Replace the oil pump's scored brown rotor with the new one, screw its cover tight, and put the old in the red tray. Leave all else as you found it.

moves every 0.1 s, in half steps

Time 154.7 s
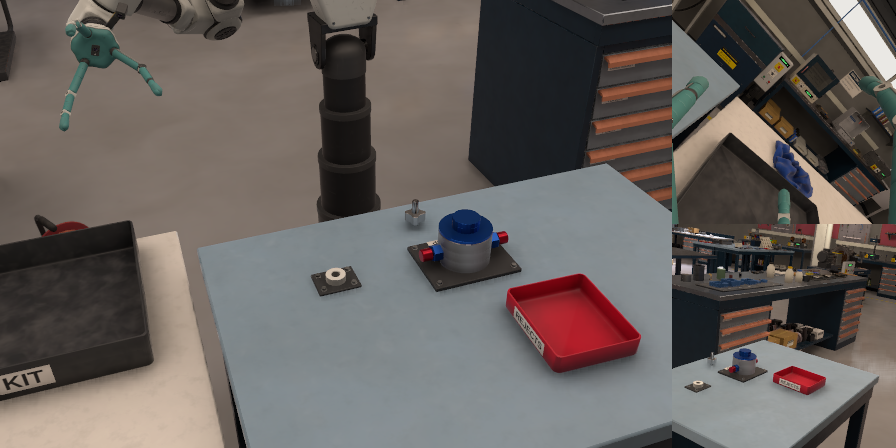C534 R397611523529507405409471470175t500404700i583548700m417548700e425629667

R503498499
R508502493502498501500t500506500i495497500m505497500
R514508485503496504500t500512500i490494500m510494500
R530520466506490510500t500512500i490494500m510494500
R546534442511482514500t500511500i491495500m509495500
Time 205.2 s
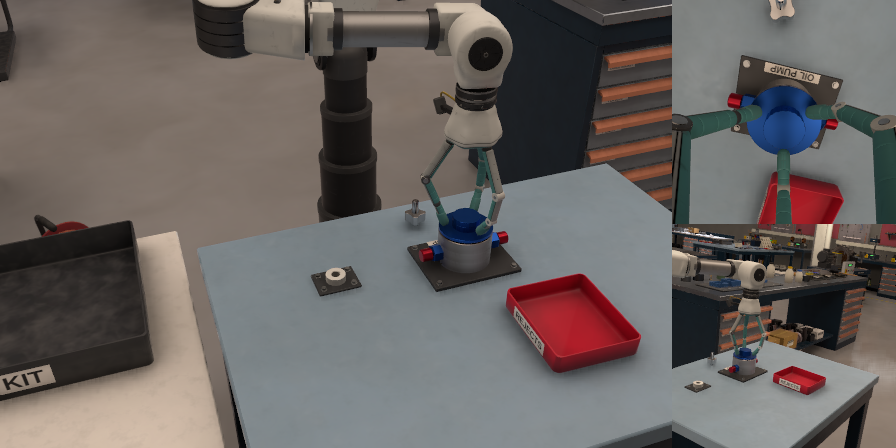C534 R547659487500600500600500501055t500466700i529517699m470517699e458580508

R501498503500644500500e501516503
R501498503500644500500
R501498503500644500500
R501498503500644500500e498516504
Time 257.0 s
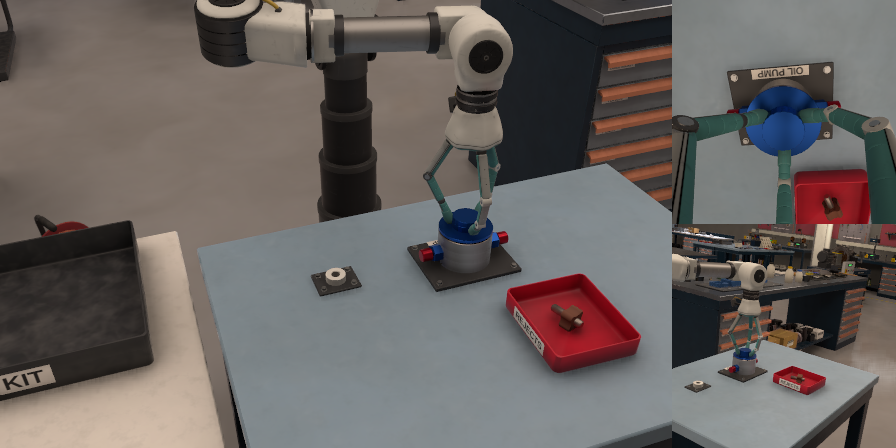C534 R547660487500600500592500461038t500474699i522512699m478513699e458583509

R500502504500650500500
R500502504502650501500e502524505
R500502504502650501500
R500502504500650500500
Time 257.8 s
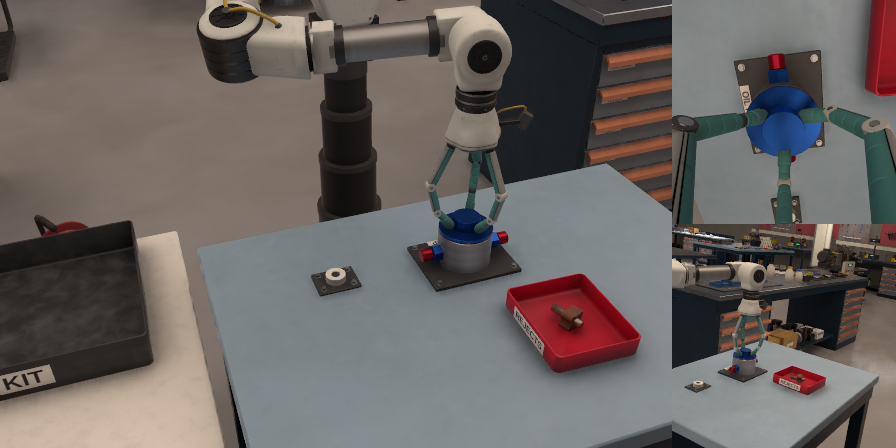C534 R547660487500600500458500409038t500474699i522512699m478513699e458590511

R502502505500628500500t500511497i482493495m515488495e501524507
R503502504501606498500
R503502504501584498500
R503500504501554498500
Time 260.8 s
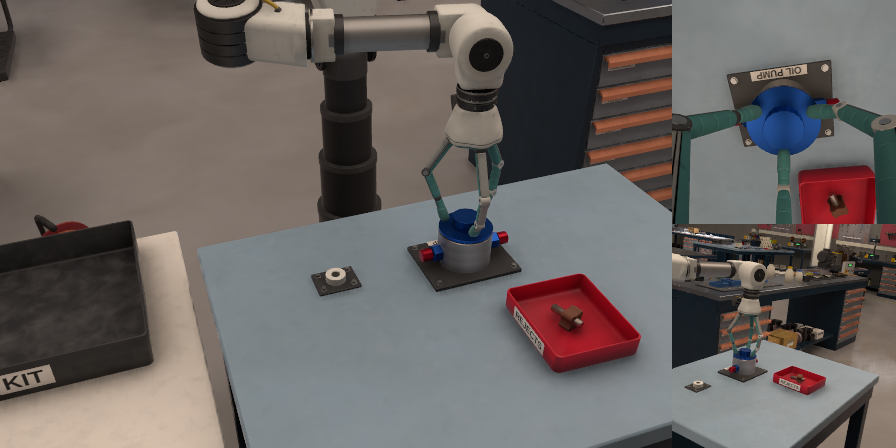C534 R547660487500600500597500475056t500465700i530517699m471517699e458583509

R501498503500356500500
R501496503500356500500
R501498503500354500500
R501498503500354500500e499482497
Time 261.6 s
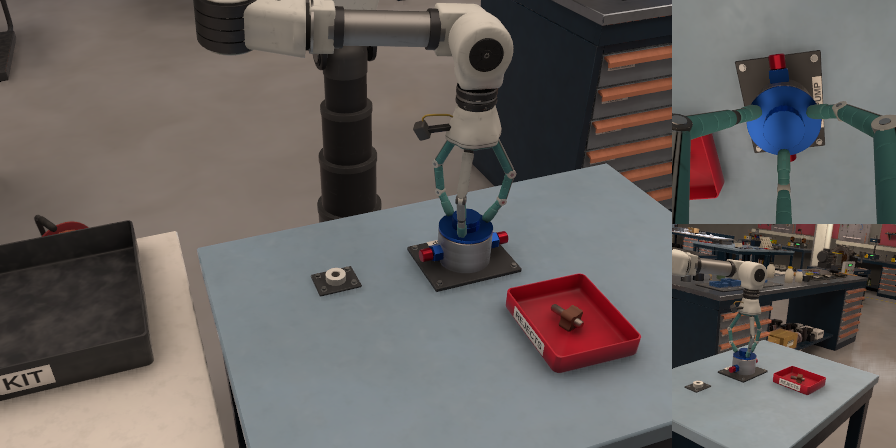C534 R547659487500600500524500597056t500465700i530517699m471517699e458578508

R501498503500364500500
R501498503499376502500
R503496504498396499500
R501496503498420499500
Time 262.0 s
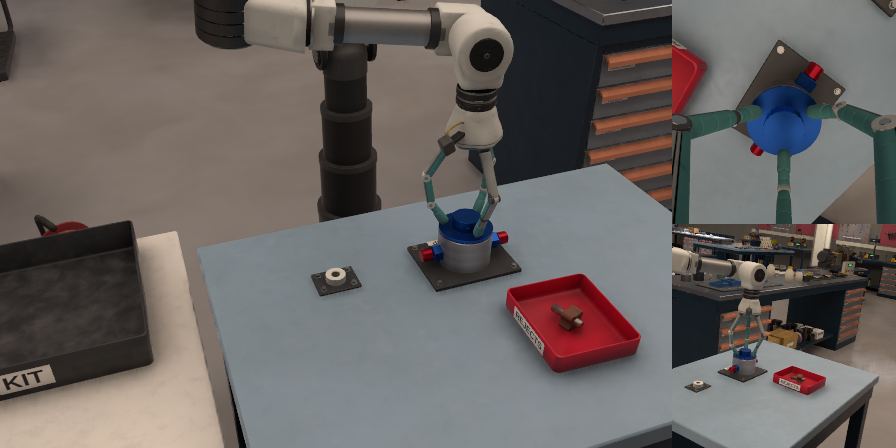C534 R547660487500600500462500593056t500465700i530517699m471517699e458576508

R501498503500448500500
hold
hold
hold
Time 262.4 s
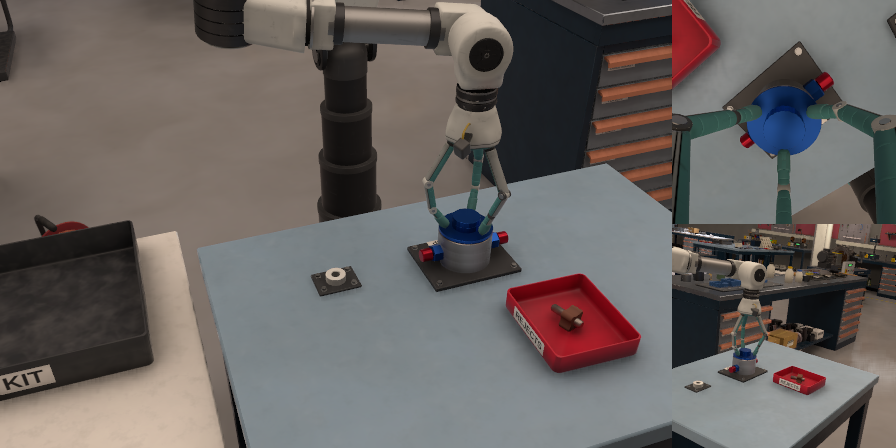C534 R547660487500600500437500578056t500465700i530517699m471517699e458576508

hold
hold
Rt500505500i496498501m504498501
R501500503500502500500
Rt500505500i496498500m504498500
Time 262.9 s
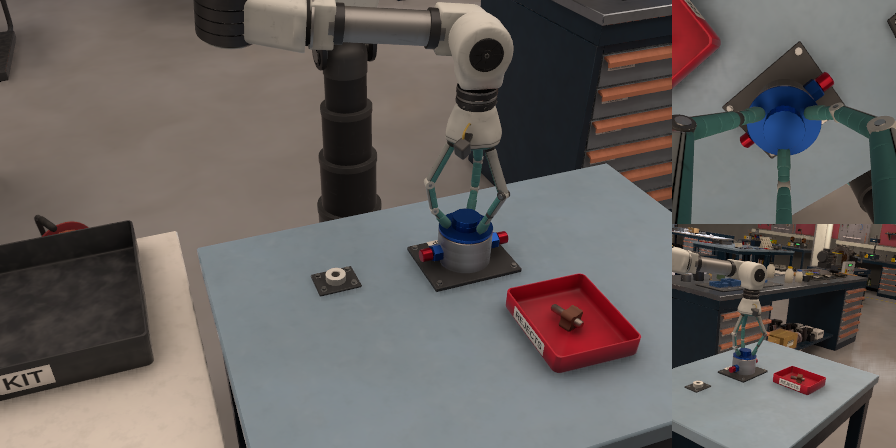C534 R547660487500600500437500578049t500470700i527516700m473515700e458576508

R501502503t500501500i499499500m501500500
R501502503500502500500t500511497i486492496m514492496
R501502503498506499500t500503500i498499500m502499500
R501502503498516499500t500506499i493496498m507496498
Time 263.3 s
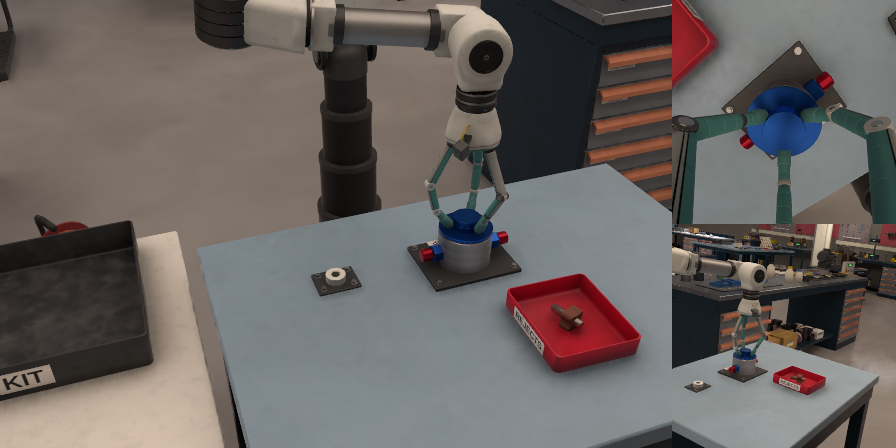C534 R547660487500600500438500579040t500474699i523514699m477513699e458576508

R501502503500532500500t500515496i481488494m519489494
R501502503500558500500t500522492i471484489m527483489e500500500
R501502503500582500500t500518494i476488492m522485492
R501500503500608500500t500515496i480490494m517487494
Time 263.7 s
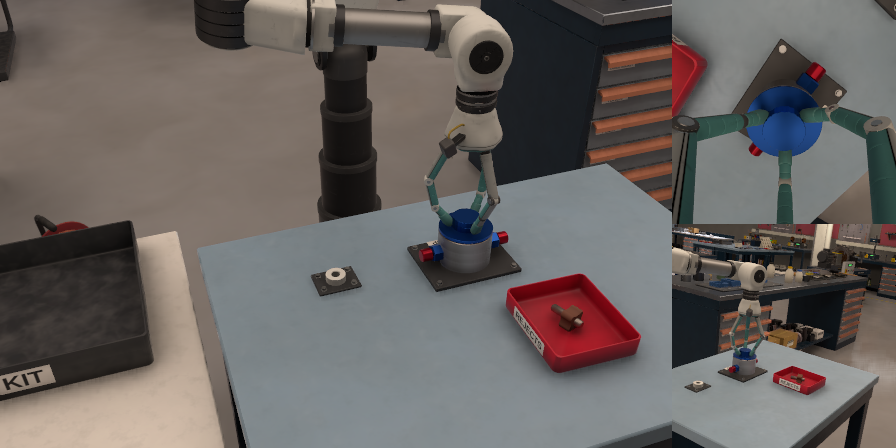C534 R547660487500600500466500594037t500475698i523513698m479513698e458576508

R501500503500628500500t500514496
R501500503500640500500m516487494
R501500503500646500500i481491494
R501500503500648500500e501518503
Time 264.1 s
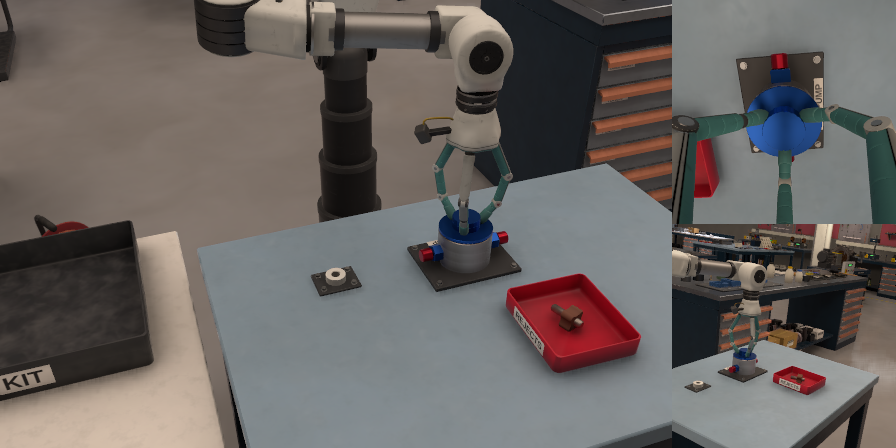C534 R547661487500600500539500592038t500475698i523513698m479513698e458579508

R501500503500648500500t500515496i480490494m517487494
R501500503499648502500t500516495i479489493m519486493
R501500503499648502500i478489493e498514504
R501500503500648500500m518486493
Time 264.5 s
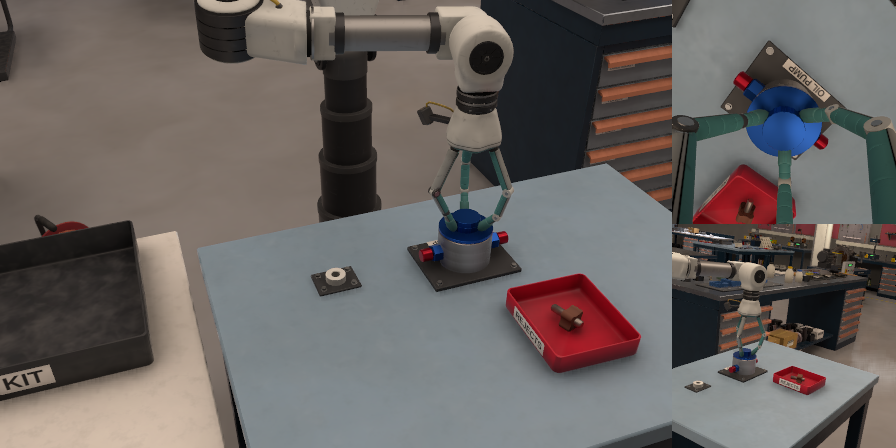C534 R547661487500600500593500536037t500475698i522513698m479513698e458581509

R501500503500648500500t500517495m519485493
R500500504500648500500t500518495i477488493m520485493
R500500504499648502500t500519495i476488492m521484492e500518504
R500500504500646500500
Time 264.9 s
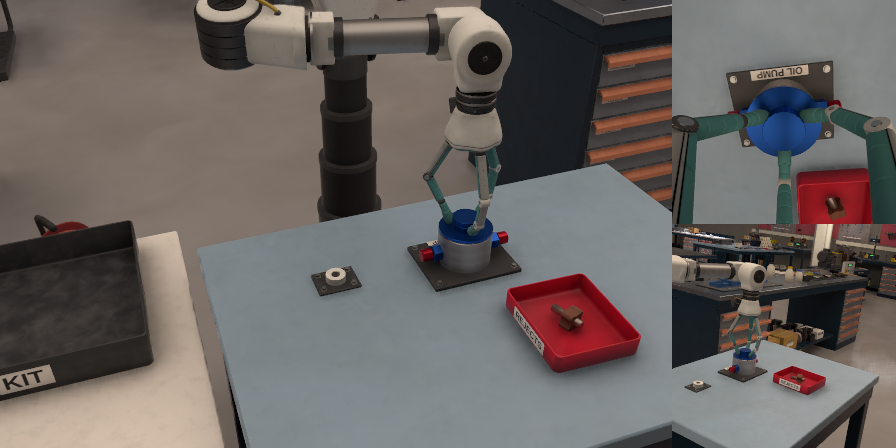C534 R547661487500600500595500468037t500475698i522513698m479513698e458584509

R501500503500646500500t500518495i477488493m520484493
R501500503500646500500t500517495i478488493m520485493e500520504
R501500503502648501500
R501500503502648501500t500516495i479489493m518485493
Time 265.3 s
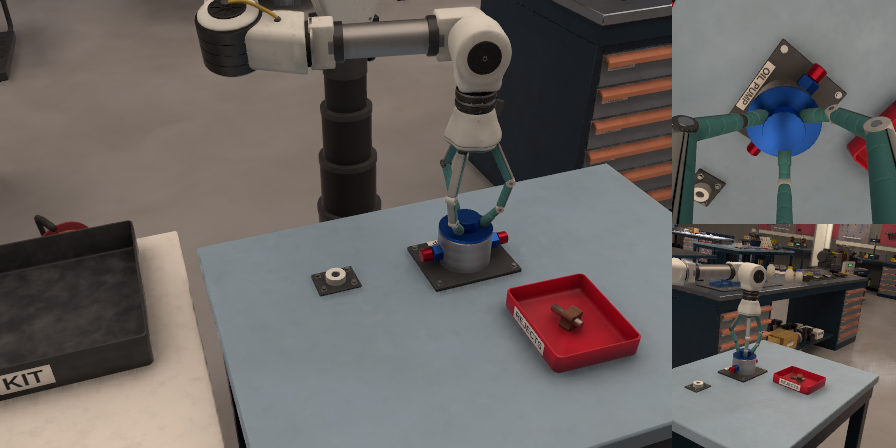C534 R547661487500600500544500410037t500475698i522513698m479513698e458587510

R501500503502648501500t500516496
R501500503500648500500e501524507
R501500503500646500500t500517495i478489493m519485493
R502500505500638500500
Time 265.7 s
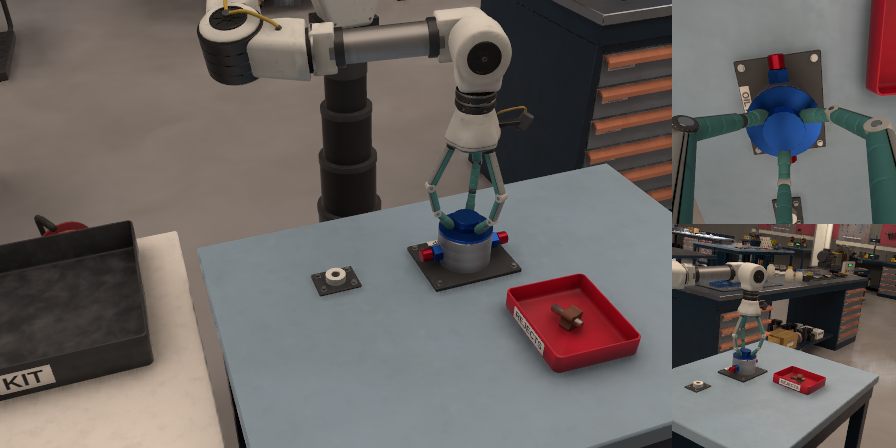C534 R547661487500600500457500410037t500475698i522513698m479513698e458591511

R503500504500626500500
R501500503500604500500i479489493m518485493e502518505
R501500503500582500500
R501500503500552500500
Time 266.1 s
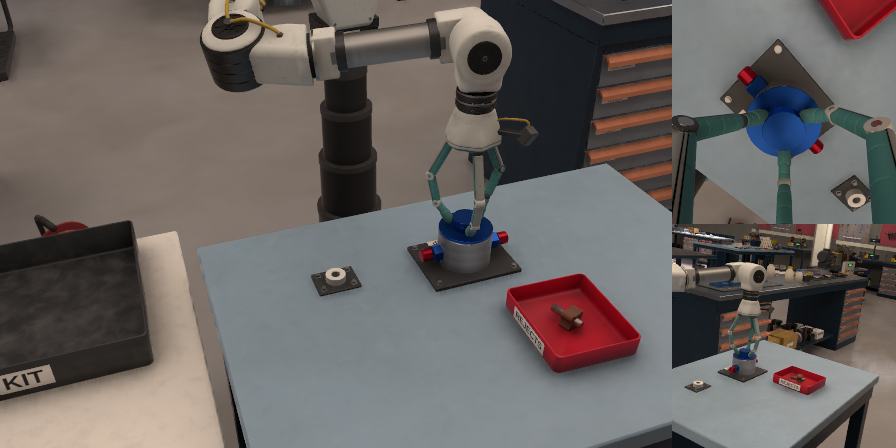C534 R547661487500600500418500443037t500475698i522513698m479513698e459594512

R501500503501528498500
hold
hold
hold
R503500504500500500500
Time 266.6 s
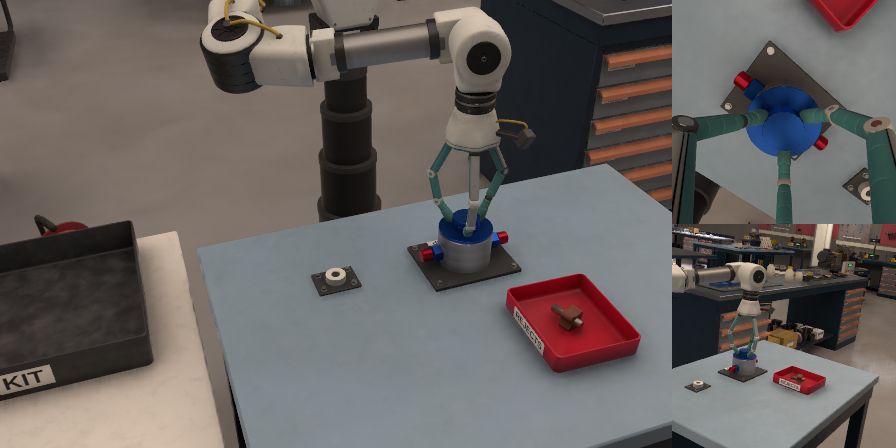C534 R547661487500600500411500453037t500475698i522513698m479513698e459595512

hold
Rt500513496i484491495m514488495
R501498503t500504499i494497499m505496499
R501496503500496500500t500499500i501500500m499500500
R501492503t500499500i501501500m499501500
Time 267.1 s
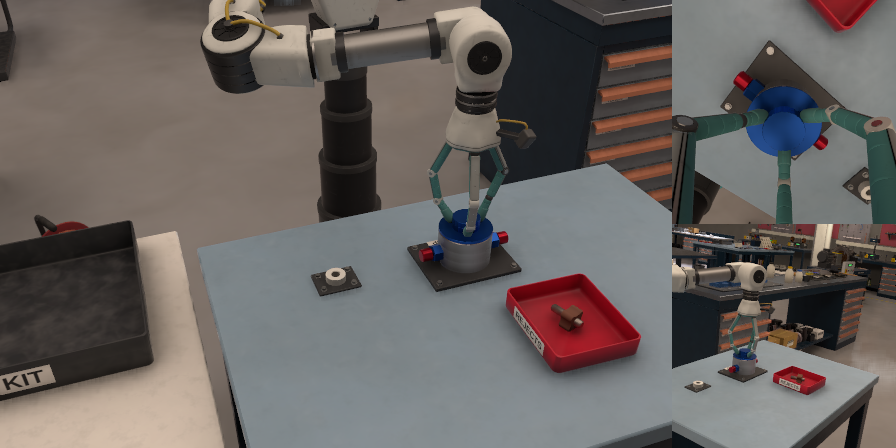C534 R547661487500600500411500453040t500474698i523513699m478513698e459595512

R501490503500492500500t500498500i501501500m499501500
R501490503500482500500t500498500i502501500m498501500
R501492503501464498500t500494500i505502500m494503500
R501496503500438500500t500489500i510505500m488506500
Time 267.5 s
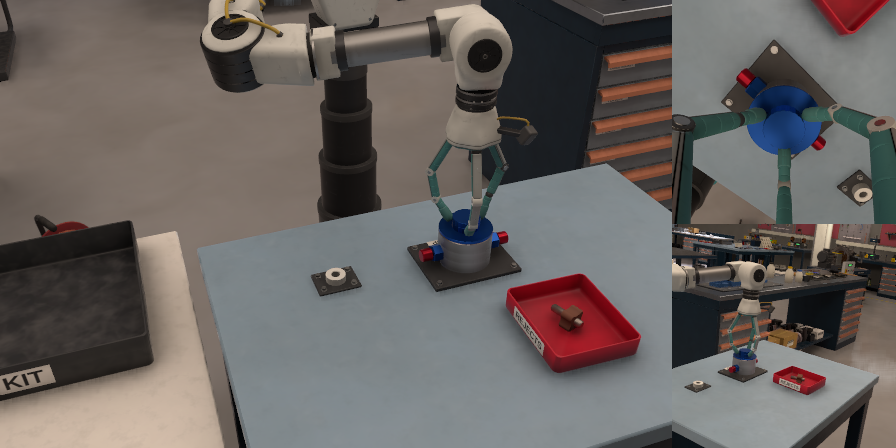C534 R547660487500600500414500448045t500471699i525515699m476514699e459594512

R501498503500414500500t500484501i514508501m486508501e494482495
R501498503500390500500t500483501i515509501m485509501
R501498503500374500500t500485501i514508501m487508501
R501498503500366500500t500491500
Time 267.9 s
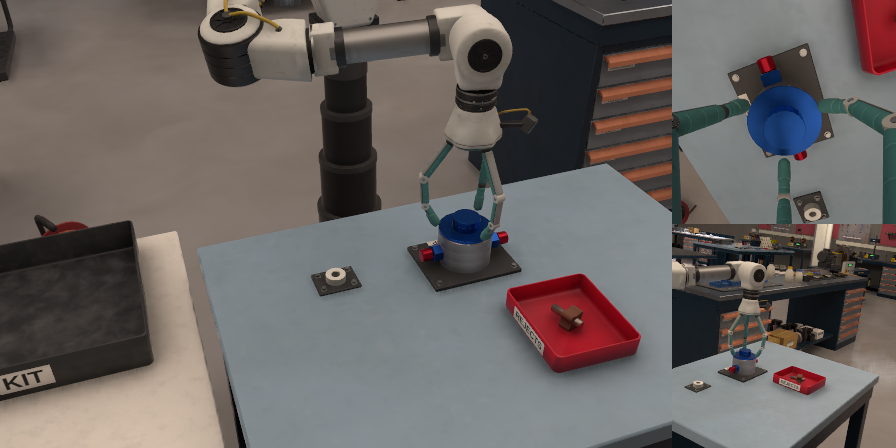C534 R547660487500600500455500411089t500449700i544525700m456526700e459591511

R502496501500360500500i504502500e497472492
R501498503500358500500
R501498503500358500500
R501498503500358500500
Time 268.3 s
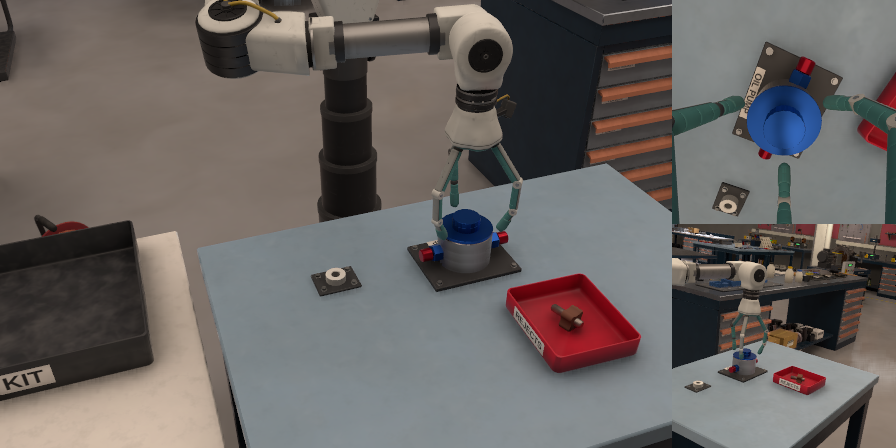C534 R547660487500600500529500404097t500445700i548527700m453528700e458588510

R503498504500358500500e498478495
R503498504500358500500
R501496503500358500500
R501498503500358500500
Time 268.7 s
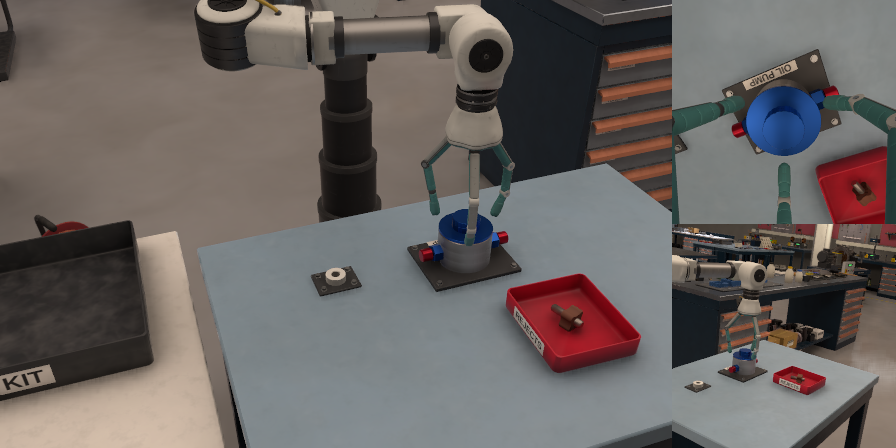C534 R547660487500600500587500451097t500445700i548527700m453528700e458584509

R501496503500360500500e500480496
R501498503500370500500
R501498503500384500500
R501502503500406500500
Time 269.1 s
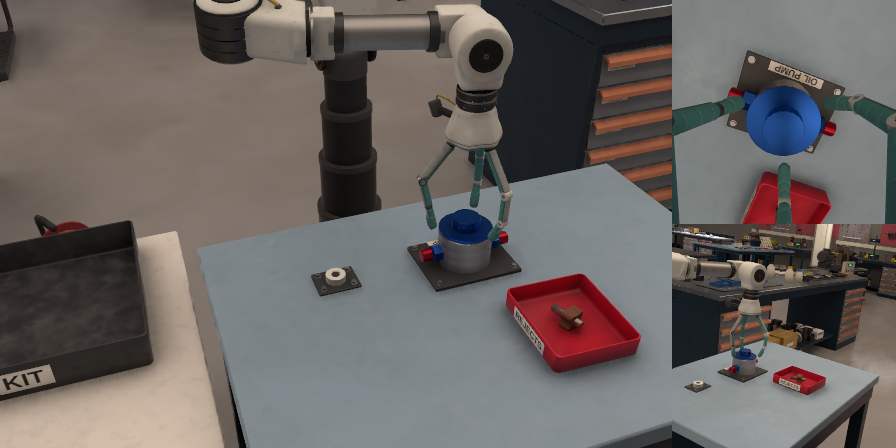C534 R547660487500600500599500514097t500445700i548527700m453528700e458582508

R501506503499428502500
R501510503499448502500
R501512503500462500500
R501512503500474500500
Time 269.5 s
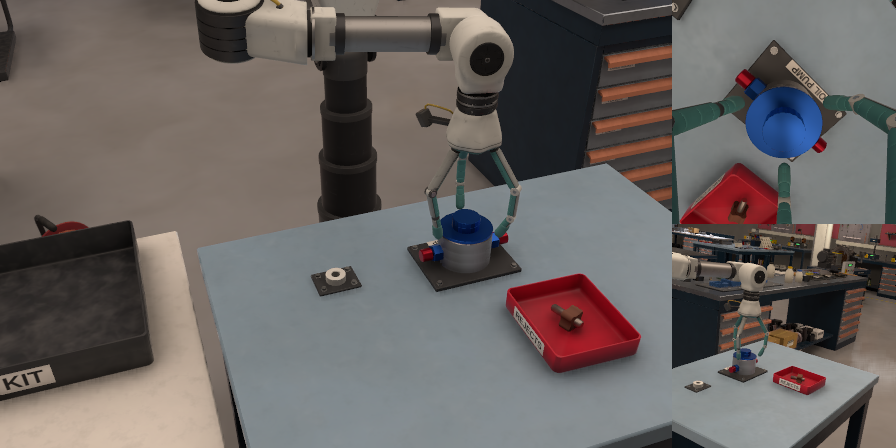C534 R547661487499600500585500553097t500445700i548527700m453528700e458582508

R501510503500482500500
R501506503
hold
hold
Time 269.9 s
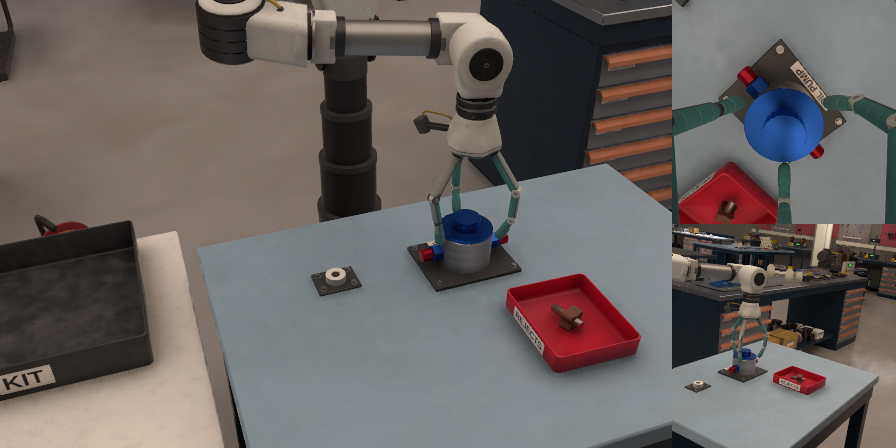C534 R547663487499600500580500560097t500445700i548527700m453528700e459582509

hold
Rt500503500i498499500m502499500
R501498503498500499500t500508500i493496500m507496500
Rt500512500i490494500m510494500
Rt500501500i498499500m501499500
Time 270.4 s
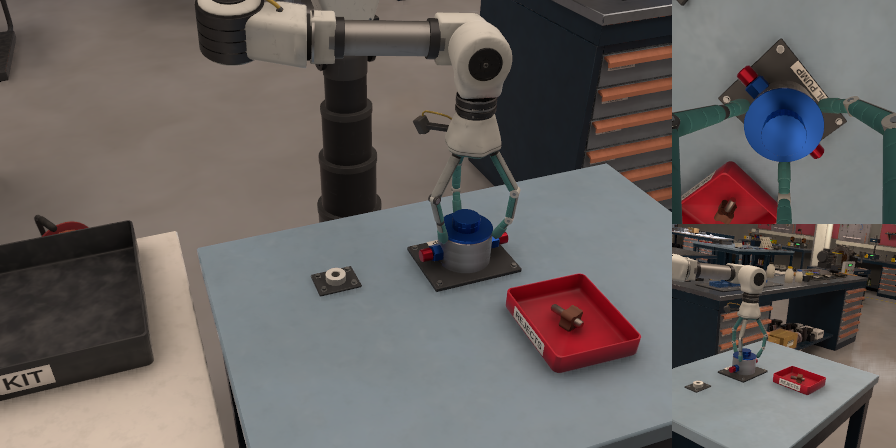C534 R547663487500600500580500560085t500452700i542524700m457525700e458582509

Rt500513498i484491497m516490497
R501498503500502500500t500530494i463479490m538478490
Rt500546487i445468479m556468479
R503498504500506500500m556468479
R503496504500512500500i445469479
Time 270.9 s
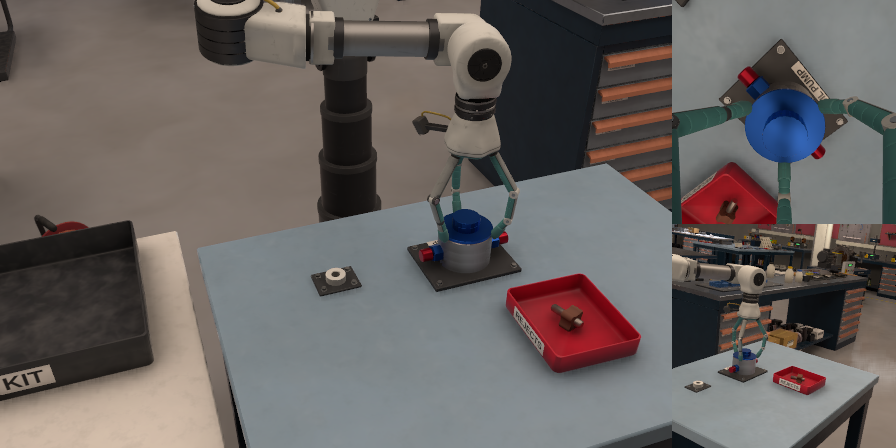C534 R547663487500600500581500559080t500455698i541523699m459524699e458582509

R505496504500520500500t500542489m556467479
R505496504500536500500i444469479e500496500
R505496504500554500500
R505496504500576500500
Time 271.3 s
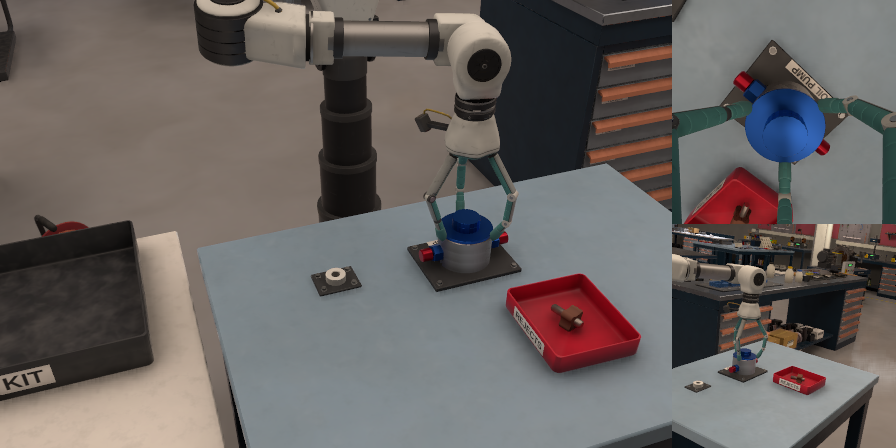C534 R547663487500600500589500545080t500455698i541522699m460525699e458582509

R505498504500592500500i443471479
R505498504500602500500
R505498504500604500500
R505498504499598502500
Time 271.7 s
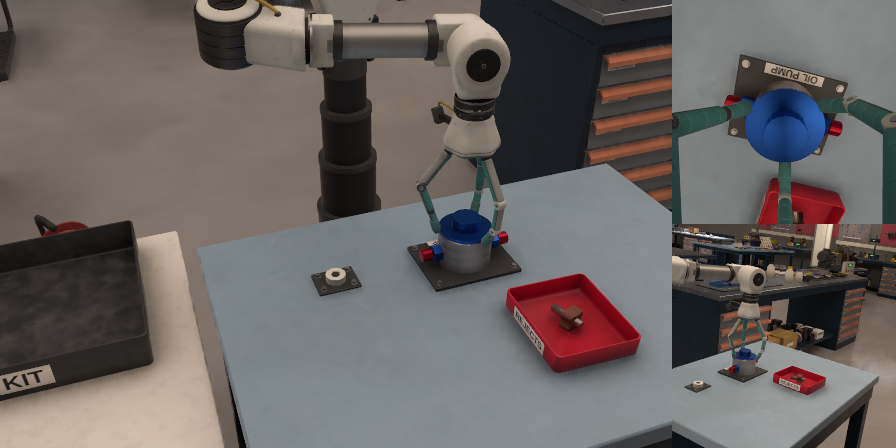C534 R547663487500600500600500504080t500455698i541523699m460525699e458585509

R505498503499590502500
R505498503500578500500i442472479e502506501
R504498502500570500500
R504496502500560500500
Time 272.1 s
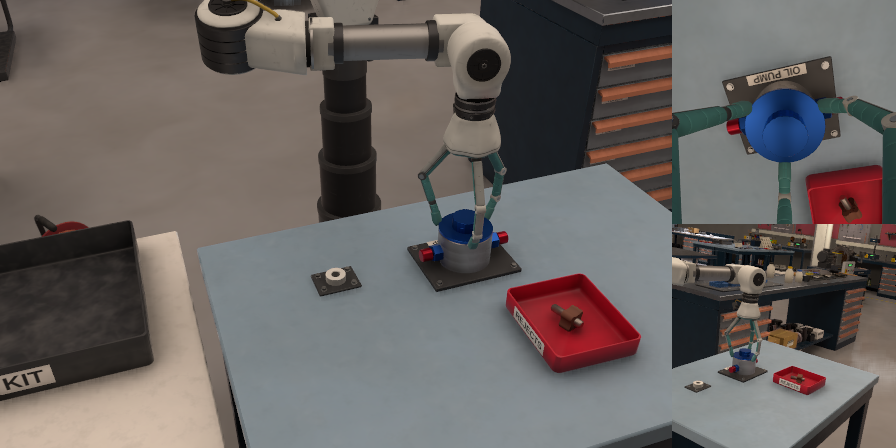C534 R547663487500600500589500454080t500455698i541523699m460525699e458586509

R504498502500552500500i442473480
R504498502500546500500
R504498502500540500500
R504498500500528500500
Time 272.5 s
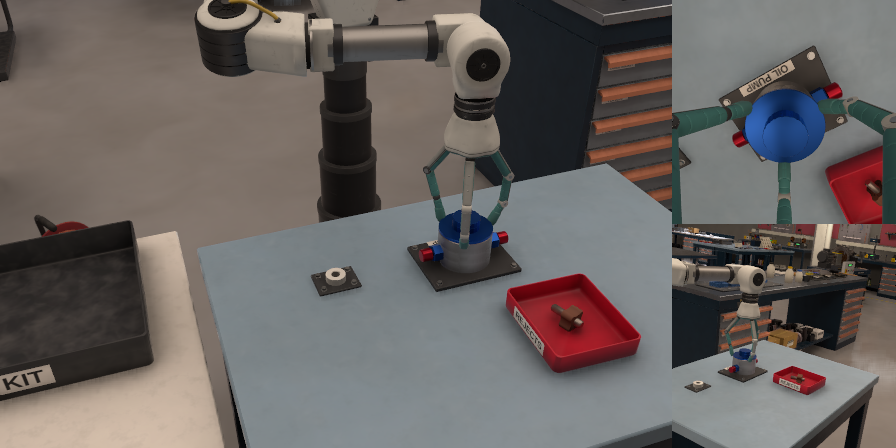C534 R547663487500600500574500433080t500456698i541523699m459524699e458587510

hold
hold
hold
Ri442473479
hold
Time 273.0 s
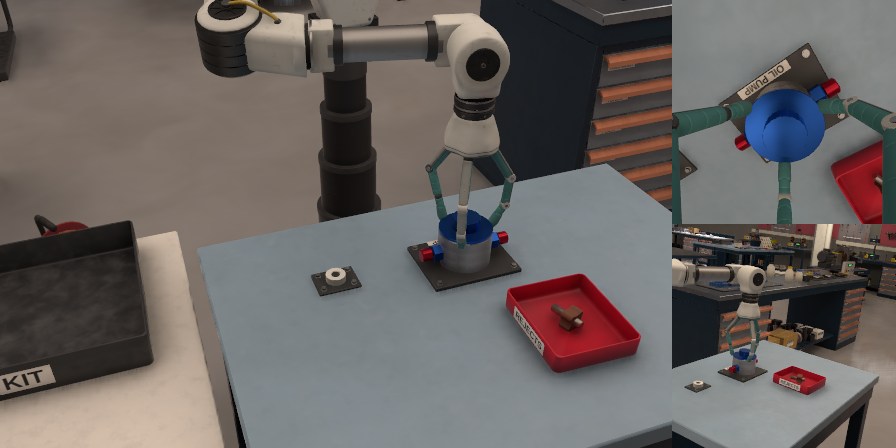C534 R547663487500600500570500428080t500455698i541523699m459524699e458588510

R504498500499504502500
R504498500500514500500
R504498500500524500500
R503498499500532500500
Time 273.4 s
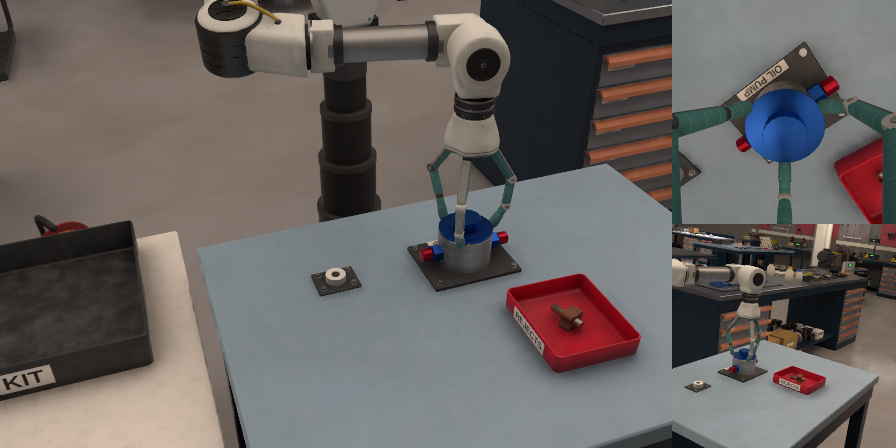C534 R547663487500600500566500425080t500455698i541523699m459525699e458588510

R503498499500536500500
R504498500500538500500
R504498500500538500500i441474479m556468479
R504498500500530500500
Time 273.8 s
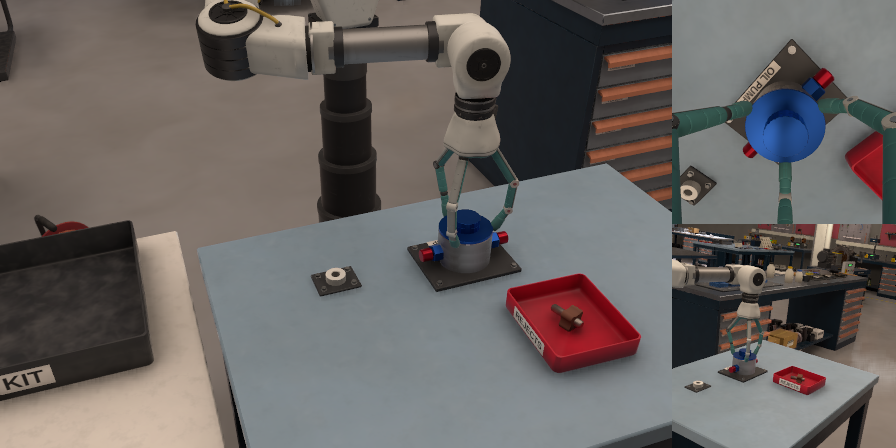C534 R547663487500600500550500413080t500456698i541523699m460525699e458589510

hold
Ri441476479m555466478
hold
hold
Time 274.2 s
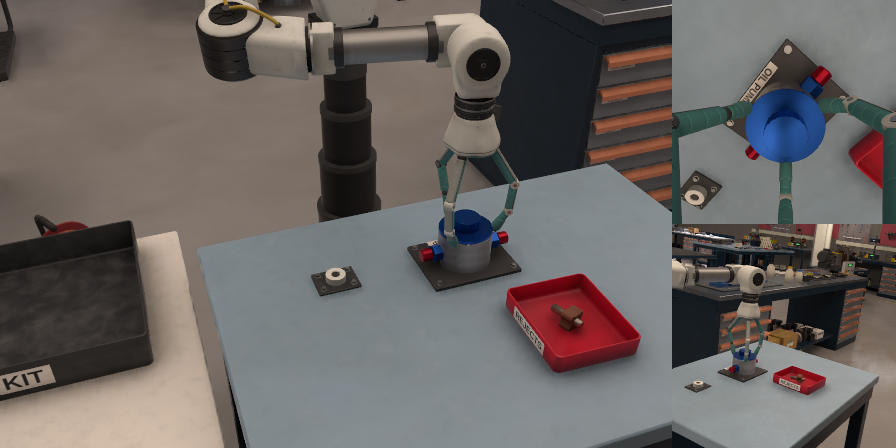C534 R547663487500600500546500411080t500456698i541523699m460526699e458589510

R503496499500516500500i440477479
R503496499500526500500
R503498499500536500500
R503498499500540500500i439477479m554465479e502502501
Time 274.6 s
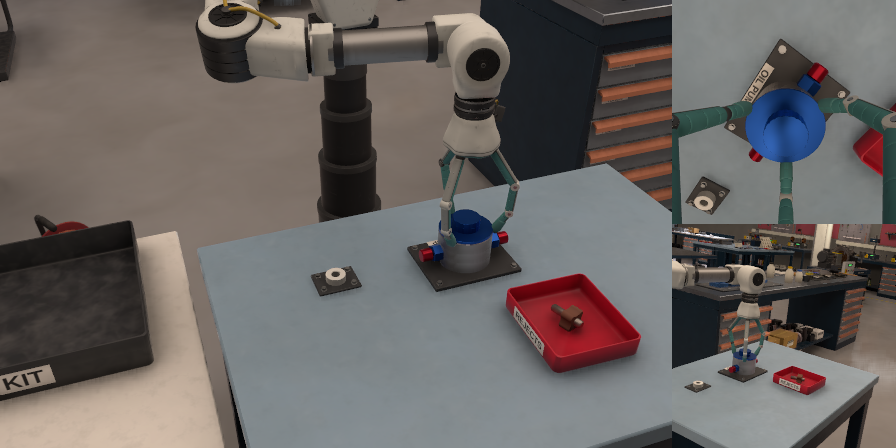C534 R547663487500600500537500407080t500456698i542523699m461526699e458590510

R503498499500542500500
R503496499500540500500
R503496499500530500500
Rt500541490i439479479m554464479
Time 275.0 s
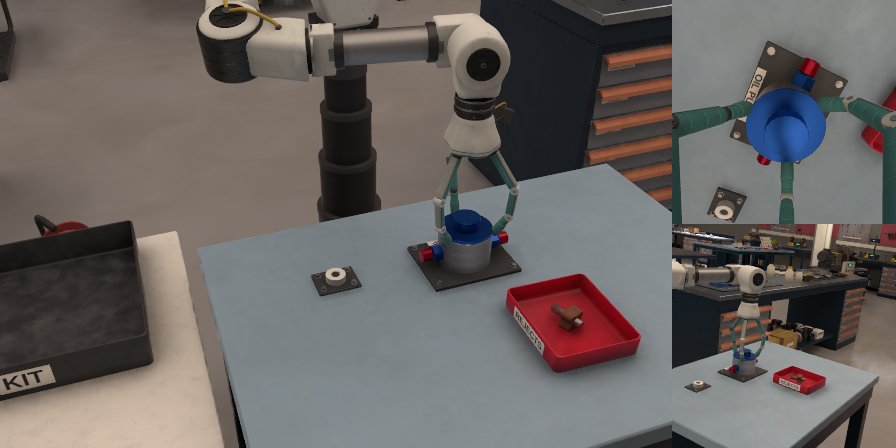C534 R547663487500600500521500402080t500456698i543522699m462527699e458590511

R503496499500512500500
Ri437481478m552461478
hold
Ri436482478m552459478
R503498499500510500500
R503498499500516500500
R503498499500524500500i436483478m552458478
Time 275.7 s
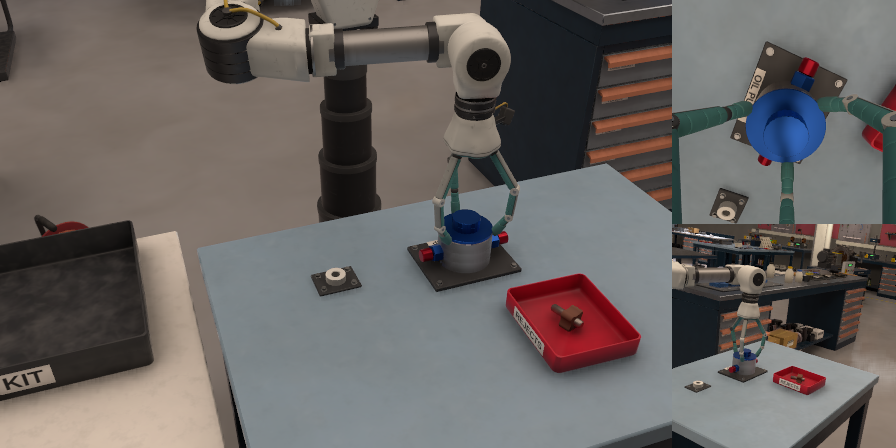C534 R547663487500600500519500402080t500456698i542522699m461527699e458590511

R503496499500530500500
R503496499500532500500t500540490i435485478m549457479
R503498499500528500500i434487478m548455479
Ri433489478m547453479
